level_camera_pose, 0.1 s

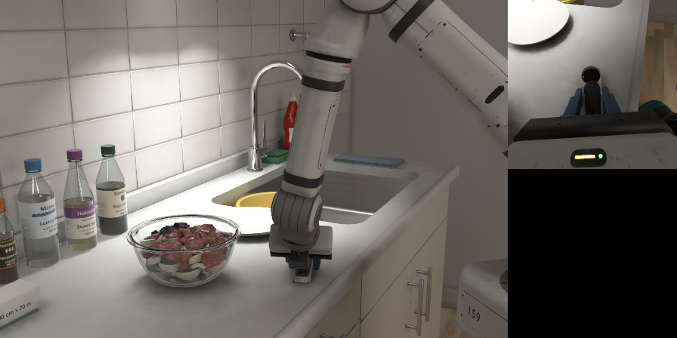R 91 457 1096, 12 71 70, 99 0 -16, 37. Camera 475, 0 24 97, 100 1 0
R523614524512571570599500484037

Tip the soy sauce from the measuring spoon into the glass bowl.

R523613524512571570599500484027
